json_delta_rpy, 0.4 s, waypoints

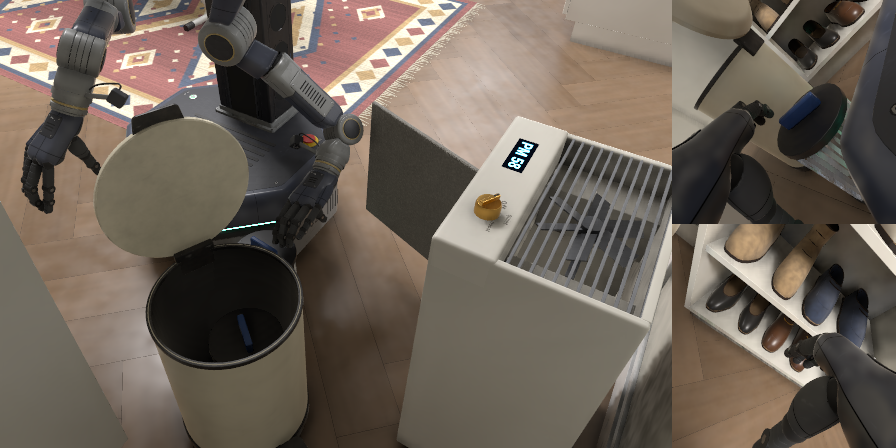R 427 10 393, 0 0 -100, 100 0 0, 96, tips 15 -12 123, 21 106 124, 4 106 125, -13 107 122, -28 104 102. L 160 320 210, 36 15 -92, -93 5 -36, 96, tips 15 34 108, 21 -128 109, 4 -128 110, -13 -128 107, -29 -121 88. Camera 851 824 1076, -61 -37 -70, -53 85 1

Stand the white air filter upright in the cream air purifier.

{"right": {"position": {"x": 0.4, "y": 0.3, "z": 0.3}, "rotation": {"roll": 0.0, "pitch": 0.0, "yaw": -0.1}}, "left": {"position": {"x": 31.1, "y": -37.8, "z": -1.5}, "rotation": {"roll": -7.7, "pitch": -2.9, "yaw": -8.5}, "thumb": {"thumb_x": -0.1, "thumb_y": -0.1, "thumb_z": 0.0}, "middle": {"middle_x": 0.1, "middle_y": 0.0, "middle_z": -0.1}, "ring": {"ring_x": 0.1, "ring_y": 0.8, "ring_z": 0.8}, "little": {"little_x": -0.8, "little_y": -2.1, "little_z": -3.1}}}
